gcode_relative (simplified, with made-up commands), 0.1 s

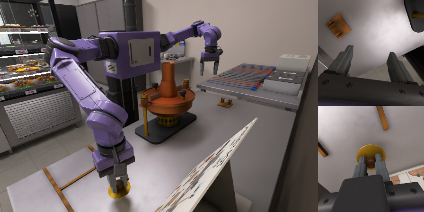R 560 -519 63, 0 0 -100, 22 97 0, 21. L 441 240 222, 0 1 -100, -69 -73 0, 72. Base. Camera 873 -686 455, -61 67 -41, 75 67 -2

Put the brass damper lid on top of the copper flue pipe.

T1 G91 G1 X-6.3 Y16.4 Z15.0 A0.0 B0.0 C0.0 S11.0
